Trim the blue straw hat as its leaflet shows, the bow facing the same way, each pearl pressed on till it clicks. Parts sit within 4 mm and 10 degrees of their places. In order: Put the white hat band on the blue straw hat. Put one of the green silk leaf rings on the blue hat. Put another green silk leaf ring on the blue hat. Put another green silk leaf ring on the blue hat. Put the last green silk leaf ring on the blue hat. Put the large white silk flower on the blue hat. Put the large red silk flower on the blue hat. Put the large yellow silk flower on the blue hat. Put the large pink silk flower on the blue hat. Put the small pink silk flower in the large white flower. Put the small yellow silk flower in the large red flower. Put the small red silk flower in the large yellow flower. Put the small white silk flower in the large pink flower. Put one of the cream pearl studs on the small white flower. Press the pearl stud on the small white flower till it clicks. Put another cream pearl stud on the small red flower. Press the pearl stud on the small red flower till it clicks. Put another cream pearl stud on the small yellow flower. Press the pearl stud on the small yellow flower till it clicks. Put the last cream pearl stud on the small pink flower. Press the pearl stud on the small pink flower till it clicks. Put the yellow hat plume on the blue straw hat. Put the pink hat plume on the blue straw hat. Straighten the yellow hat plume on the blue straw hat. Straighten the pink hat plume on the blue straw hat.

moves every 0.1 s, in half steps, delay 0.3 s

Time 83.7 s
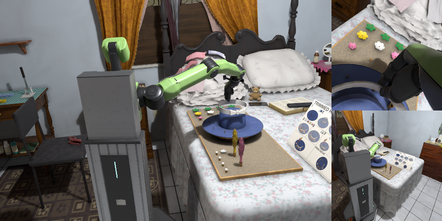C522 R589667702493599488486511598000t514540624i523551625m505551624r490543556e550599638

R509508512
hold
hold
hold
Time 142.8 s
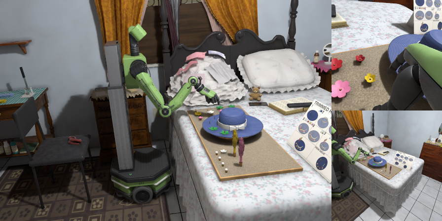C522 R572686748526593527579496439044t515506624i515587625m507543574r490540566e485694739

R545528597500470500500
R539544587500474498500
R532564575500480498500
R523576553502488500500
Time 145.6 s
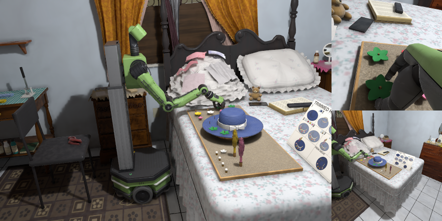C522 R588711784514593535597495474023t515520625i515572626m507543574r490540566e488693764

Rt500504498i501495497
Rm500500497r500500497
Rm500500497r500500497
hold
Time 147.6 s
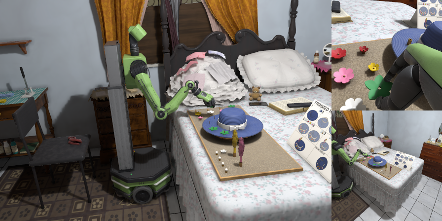C522 R565693746528592526577495436019t515522624i515568625m507543568r490541561e476698736

R480492417500538502500
R486492421500536502500
R490494422500536500500
R492492422500536500500
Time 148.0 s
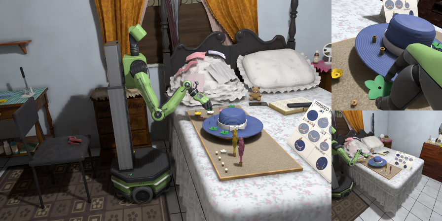C522 R559691728534592518557495418019t515522624i515568625m507543569r490541561e472694721

R491494424500536502500
R491494424500536502500
R493498424500536500500
R493502426500536500500
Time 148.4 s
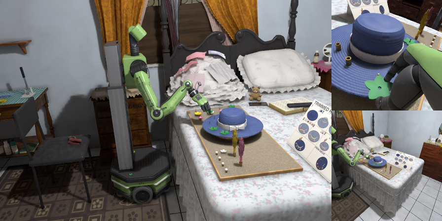C522 R557689712537592509534496406019t515522624i515568625m507543569r490541561e471688710

R494506431500532500500
R495514443498524500500
R495520460498516500500
R495516478
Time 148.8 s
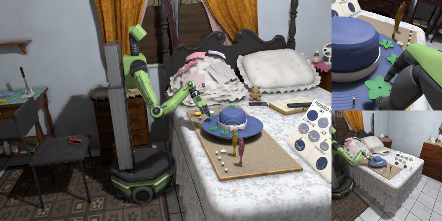C522 R555688697538593500510496401019t515522624i516568625m507543569r490541561e472683703

R497508493500504500500
hold
hold
hold
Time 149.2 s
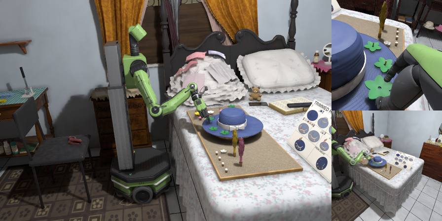C522 R554691687537593494497495400018t515522624i516568625m507543569r490541561e471681700

hold
hold
R501502502
hold
hold
R500508500
R499512498
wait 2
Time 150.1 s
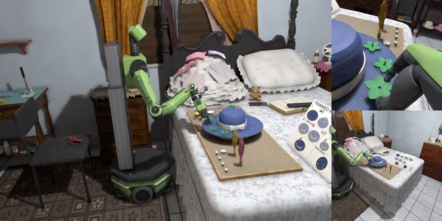C522 R554691687537593494496495400018t515522624i516568625m507543569r490541561e471681700

hold
R500504500
R498506500500502500500
R498512500
R500518500500498500500
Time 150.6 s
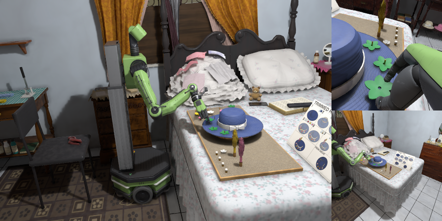C522 R553692687537593494496495400018t515522624i516567625m507543569r490541561e470681700

R502524500
R502524500500496500500
R500516500
R500508502
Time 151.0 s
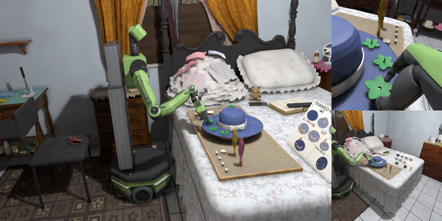C522 R553695687537593494496495400018t515522624i516567625m507543569r490541561e469681700

hold
hold
Rt501502500i500498500
Rt500501500i500499500
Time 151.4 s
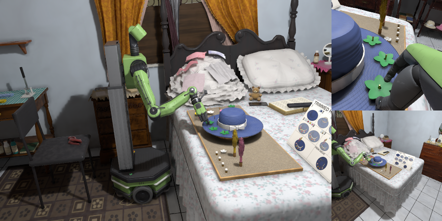C522 R553697687538593495498495400018t515522624i516567625m507543569r490541561e468682700

Rt500499500i500501500
Rt500498500i500502500
Rt500496500i500503500
Rt500495500i500504500
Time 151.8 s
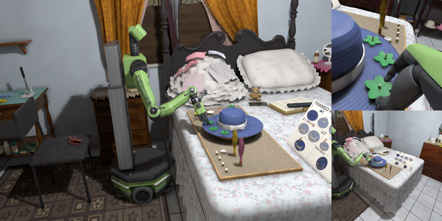C522 R553697687538593495498495400019t515522624i515568625m507543569r490541561e468682700

Rt500486500i500513500m500500502r500499502
Rt500482500i500516500m500500504r500499503
Rt500482500m500500504r500499504
Rt499487499m499500503
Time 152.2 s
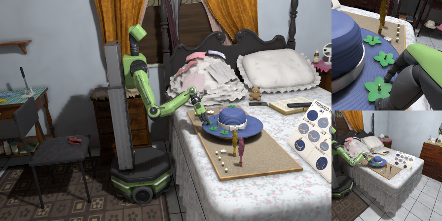C522 R553697687538593495498495400025t515518624i515572625m507543569r490541561e468682700

hold
Rt499500500m500500501
Rt500505501
Rt500507501
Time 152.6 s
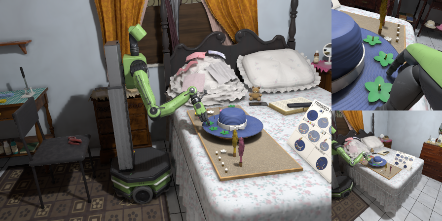C522 R553697687538593495498495400051t515499624i515587625m506543573r490540565e468682700

Rt500507500
Rt500506500
Rt500505500
hold
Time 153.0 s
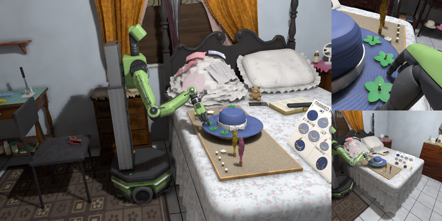C522 R553697687538593495498495400049t515502624i515587625m507543574r490540566e468682700

R502500500
R503478505500502500500
R505456514500500500500t499500500
R512452536500488500500
R519464558500472500500t500499500
R522480571500464500500
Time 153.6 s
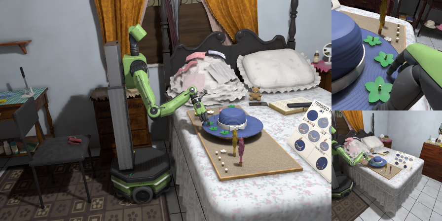C522 R553695687538593495497496400043t515507624i515587625m507543574r490540566e469682700

R524490573500462500500
R525500576500462500500
R525504576500462500500
R527506578500462500500
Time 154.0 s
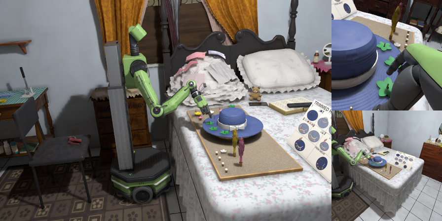C522 R557687697538593500512495401043t515507624i515587625m507543574r490540566e473683704

R528508581500462500500
R530510583500462500500
R532510583500462498500
R535510586500464498500
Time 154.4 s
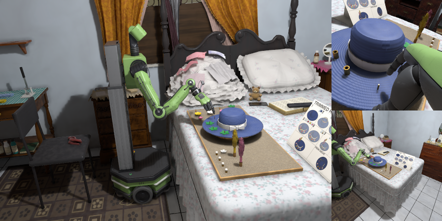C522 R562687712536593510538495408044t515506624i515587625m507543574r490540566e476687712

R541512590502464500500
R546512593500462500500
R551512596500462500500
R556512595500464500500
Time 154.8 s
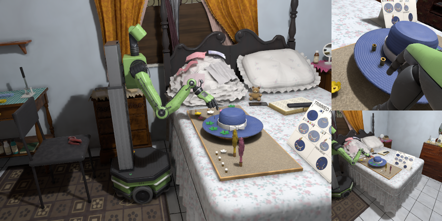C522 R568688729532593519561495421044t515506624i515587625m507543574r490540566e480692725

R562510597500466498500
R564512593500470498500
R567512592502472500500
R570512588500474500500
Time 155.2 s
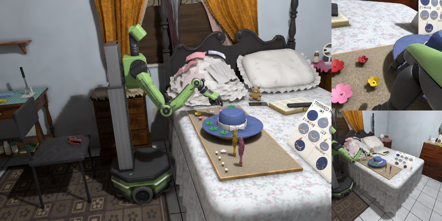C522 R578690748525593527580496440044t515506624i515587625m507543574r490540566e487693741

R572512587500476498500
R574516585500478498500
R573522583500482500500
R570532578500484500500
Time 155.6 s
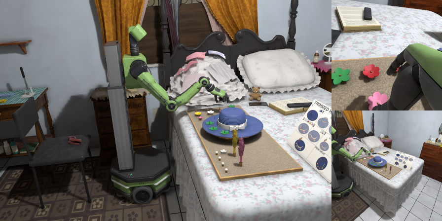C522 R592692767519593532591496458044t515506624i515587625m507543574r490540566e497687754

R564542570500486498500
R544556547500492498500
R525566524
R509562504
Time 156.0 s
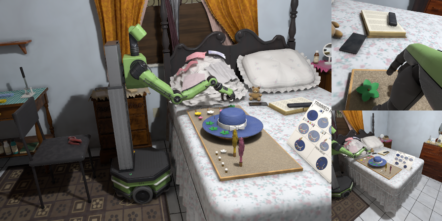C522 R607696784514593535596496472044t515506624i515587625m507543574r490540566e506677764

R504546499
R500526498
R500512498
hold
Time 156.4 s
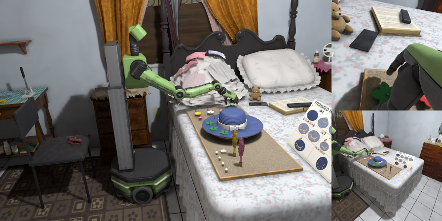C522 R613708791513593535597496476044t515506624i515587625m507543574r490540566e510671767

R500502498500500500500
hold
hold
R500504498
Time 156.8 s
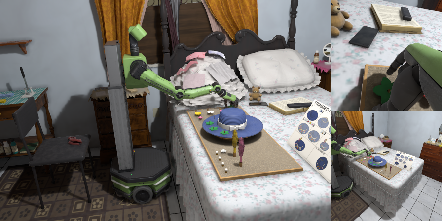C522 R613711791513593535597495476044t515506624i515587625m507543574r490540566e510672767

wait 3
R499502498t500508500i500492500
R497502497t500512500i500488500
Ri500488500
Rt500510500i500488500
Rt500509500i500488500
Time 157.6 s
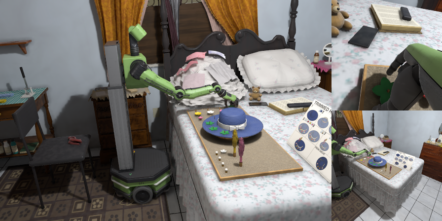C522 R613711791514593535597495476042t515507624i515585625m507543574r490540566e510672767

Rt500501500i500499500
Rt500502499i500496499m500500499r500500499
Rt500501499m500500497r500500498
Rt500504499i500493499r500500497
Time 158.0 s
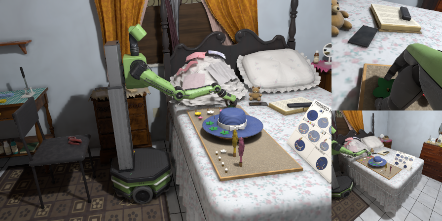C522 R613711791514593535597495476022t515520625i515571626m507543574r490540566e509672767

Rm500500497r500500497
R500498498m500500497
R499480496r500501498
R494460488500502500500t500504500
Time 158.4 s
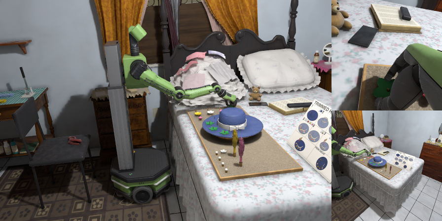C522 R613711791514593535597495476021t515521624i515570625m507543571r490540564e509672767

R482448465500506500500
R467450439500512500500
R459460421500518500500
R455470413500520500500i501496499
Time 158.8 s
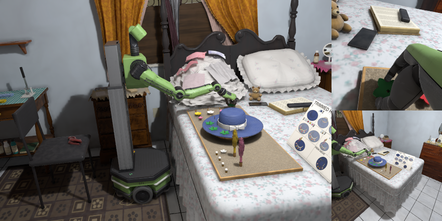C522 R612707790514593535597495475020t515521624i515569626m507543569r490541561e509673766

R453478411500522502500
R452482409500524502500t500503499
R450484406500526500500i500497499
R450488406500528500500
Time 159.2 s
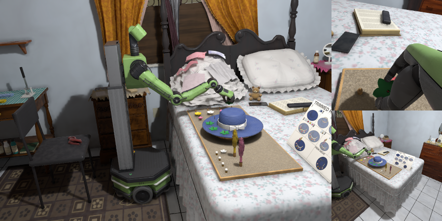C522 R605698775518592534593495465020t515521624i515568625m507543569r490541561e504680759

R450488406500528502500
R452488409500530502500
R452488407500532500500
R452490407500534500500
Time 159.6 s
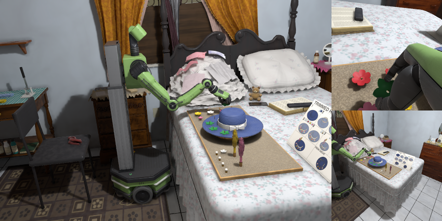C522 R594694756524592530586495449020t515521624i515568625m507543569r490541561e497687748

R452490407500534502500
R453492411500534502500
R455494413500534502500
R456496416500534502500
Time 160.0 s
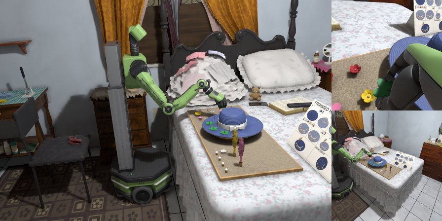C522 R584691737530592524572495431020t515521624i515568625m507543569r490541561e490689735

R459498421500534500500
R463504430500532500500
R470512446500524500500
R480518462500516502500
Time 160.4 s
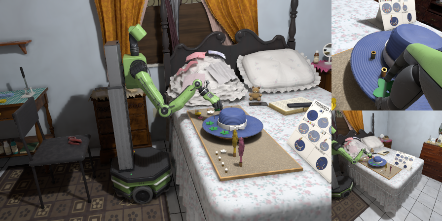C522 R575689719534593517553495416020t515521624i515568625m507543569r490541561e484688721

R490514479
hold
R500502500500500500500
hold
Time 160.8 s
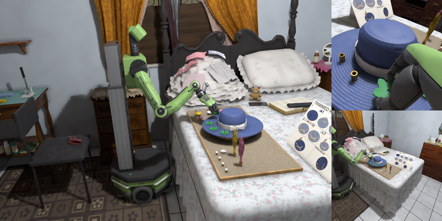C522 R569690708537592510538496407020t515521624i515568625m507543569r490541561e479686713

R500504500
R500508498
R500512498500500500500
R500510498
hold
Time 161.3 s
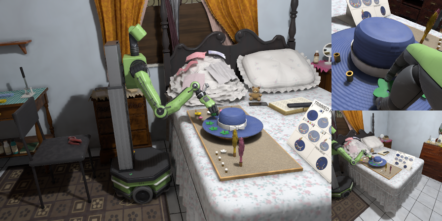C522 R568691707536593510536495407020t515521624i515568625m507543569r490541561e478686712

hold
hold
hold
R500502502
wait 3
R501504502
